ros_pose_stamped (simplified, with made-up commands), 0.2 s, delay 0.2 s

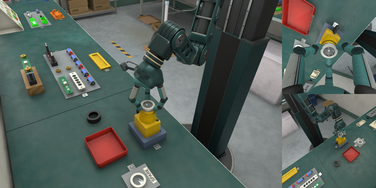R 450 137 156, 0 0 -100, -100 -1 0, 43, tips 0 -30 152, 26 15 152, -26 15 152. Base. Camera 745 609 636, -39 -68 -62, -87 49 1
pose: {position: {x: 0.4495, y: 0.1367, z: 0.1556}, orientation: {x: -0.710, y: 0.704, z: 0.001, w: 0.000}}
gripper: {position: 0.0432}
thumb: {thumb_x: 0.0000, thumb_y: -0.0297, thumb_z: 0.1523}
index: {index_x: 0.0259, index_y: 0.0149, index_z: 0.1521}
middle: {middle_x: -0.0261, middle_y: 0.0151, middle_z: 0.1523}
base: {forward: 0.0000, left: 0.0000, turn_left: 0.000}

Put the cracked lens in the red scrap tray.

pose: {position: {x: 0.4498, y: 0.1365, z: 0.1633}, orientation: {x: -0.710, y: 0.704, z: 0.001, w: 0.000}}
gripper: {position: 0.0282}
thumb: {thumb_x: 0.0000, thumb_y: -0.0206, thumb_z: 0.1493}
index: {index_x: 0.0148, index_y: 0.0089, index_z: 0.1481}
middle: {middle_x: -0.0151, middle_y: 0.0081, middle_z: 0.1484}
